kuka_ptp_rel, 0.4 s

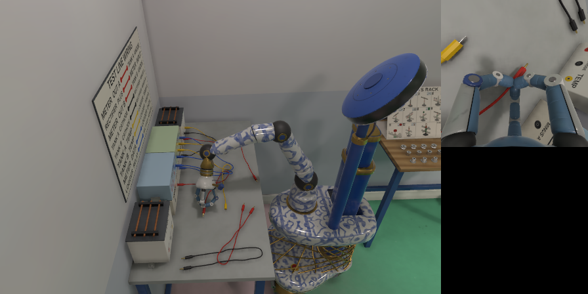R joints 0 21 5 90 32 64 -27, 555 159 35, 10 51 -85, 94 24 26, 1, tips 0 -10 132, 6 3 129, -8 5 132. Torso joints 289. Base. Camera 459 1096 1134, 1 -78 -63, -100 1 -3

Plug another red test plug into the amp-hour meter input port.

PTP_REL {A1 -0.21, A2 -1.54, A3 -0.65, A4 1.68, A5 0.28, A6 -1.72, A7 2.54}
GRIP(0.0)
SET_thumb({thumb_x 0.0, thumb_y 1.0, thumb_z -0.9})
SET_index({index_x -1.1, index_y -1.2, index_z -0.9})
